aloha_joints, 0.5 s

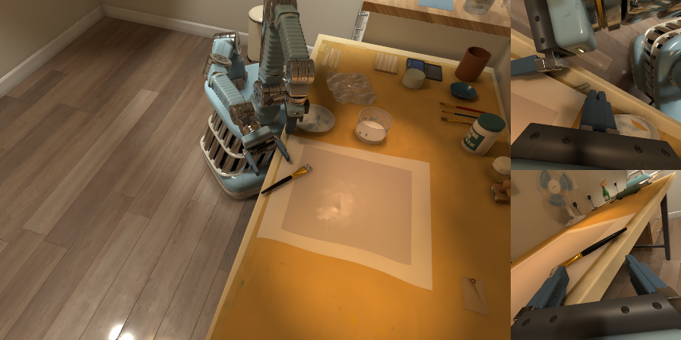R joints -53 90 62 37 113 -11 14, 297 615 755, 4 99 -14, 97 -8 -25, 94. L joints 83 -24 14 104 -1 79 85, 171 516 768, 1 0 -100, -43 -90 0, 3. Torso joints 229. Camera 734 1226 1580, -35 -56 -75, -88 47 5
[1.453, -0.411, 0.248, 1.823, -0.016, 1.387, 1.487, 0.03, -0.932, 1.569, 1.077, 0.652, 1.969, -0.195, 0.243, 1.00, 0.229]

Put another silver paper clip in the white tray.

[1.448, -0.439, 0.240, 1.862, -0.012, 1.377, 1.483, 0.07, -0.934, 1.573, 1.075, 0.649, 1.966, -0.210, 0.229, 1.00, 0.229]
